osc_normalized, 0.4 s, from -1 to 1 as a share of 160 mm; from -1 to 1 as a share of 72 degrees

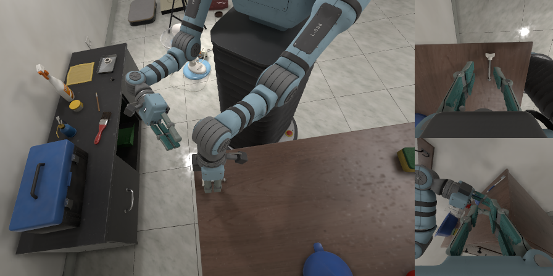R 547 10 135, 30 94 -16, 55 -31 -78, 24. L 559 149 59, 13 -3 -99, -72 -69 -7, 41. Camera 663 315 661, -29 -38 -88, -62 77 -13

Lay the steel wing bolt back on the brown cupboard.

[0.000, 0.000, 0.000, 0.000, 0.000, 0.000, 0.60, 0.008, 0.063, 0.220, -0.024, -0.196, 0.001, 0.17]
